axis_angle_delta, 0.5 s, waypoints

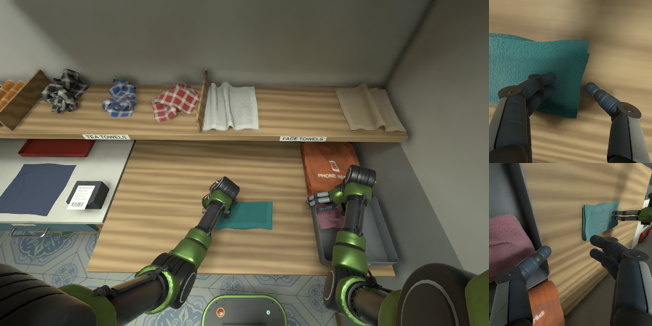R 486 -288 133, 0 63 -78, 1 78 63, 59, tips 0 -39 146, 12 37 146, -12 37 146. L 498 113 21, 0 -10 -100, 1 100 -10, 45, tips 0 31 145, 12 -31 147, -12 -31 147. Base. Head 0 54. Camera 106 -1 968, 58 0 -82, 0 -100 0

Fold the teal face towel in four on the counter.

right position: 0.0 0.0 0.0; gripper: 5.9; thumb: 0.0 0.0 0.0; index: 0.0 0.0 0.0
left position: 0.0 0.0 -0.4; rotation: 0.86 0.32 -0.39 0.1; gripper: 4.5; thumb: 0.0 0.0 0.0; index: 0.0 0.1 0.0; middle: 0.0 0.0 -0.1
base: 0.0 0.0 0.0
head: 0.1 0.0
